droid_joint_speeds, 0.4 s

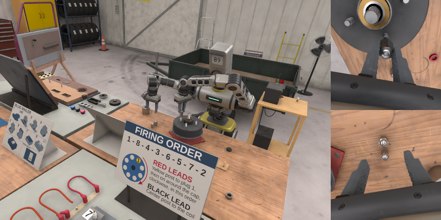R joints 111 77 -92 114 -78 105 32, 359 -350 152, 0 0 -100, 11 -99 0, 58. L joints 136 -12 -106 81 -40 77 149, 313 -139 199, 0 0 -100, 93 -36 0, 22. Torso joints 320. Base. Camera 1434 422 865, -75 -46 -47, -55 83 6

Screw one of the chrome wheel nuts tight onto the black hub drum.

[0.00, 0.00, 0.00, 0.00, 0.00, 0.00, 0.00, 0.47, 0.07, -0.01, -0.11, 0.04, 0.12, -0.11, 0.51, 1.00, 0.000, 0.000, 0.000, 0.000]
